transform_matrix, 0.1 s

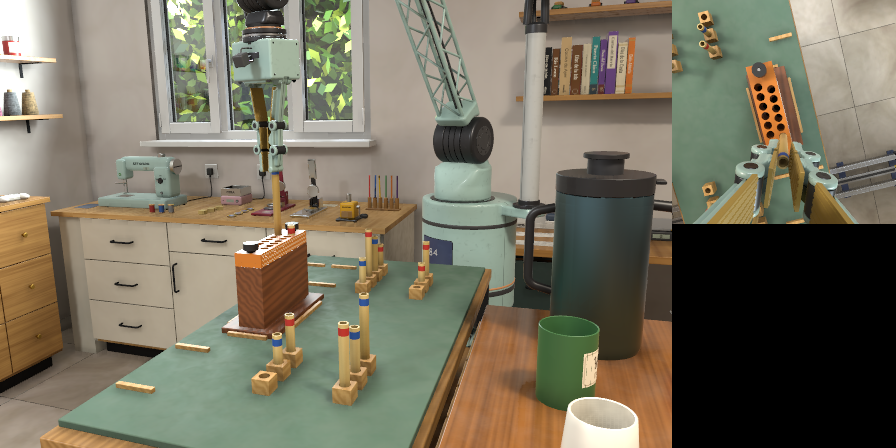R 781 175 336, 0 0 -100, 24 -97 0, 14. Base. Camera 1356 1271 453, -54 -81 -20, -83 56 -3
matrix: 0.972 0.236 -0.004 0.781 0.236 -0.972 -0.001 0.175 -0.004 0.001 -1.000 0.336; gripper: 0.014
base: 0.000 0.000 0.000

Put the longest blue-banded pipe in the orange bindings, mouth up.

matrix: 0.972 0.236 0.002 0.781 0.236 -0.972 0.001 0.175 0.002 0.000 -1.000 0.294; gripper: 0.008
